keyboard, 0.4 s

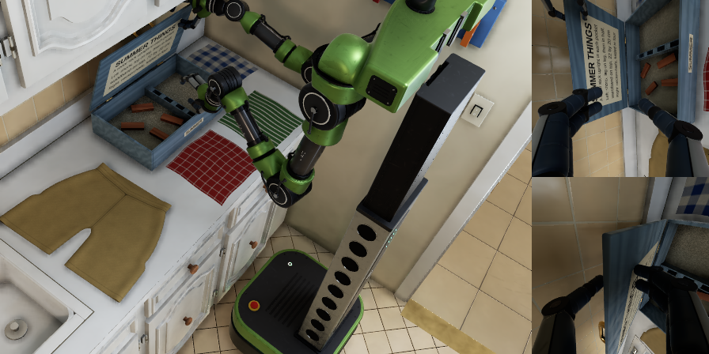R -125 1206 1690, -69 68 24, 64 73 -23, 39, tips 0 -29 145, 12 26 146, -12 28 146. L -54 1226 1331, -55 47 69, 29 88 -37, 50, tips 0 34 146, 12 -33 147, -12 -33 147. Base. Camera 1539, 12 77 63, 99 -15 0

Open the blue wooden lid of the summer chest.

R> a27 r7 w18 x1 index 0 1 0
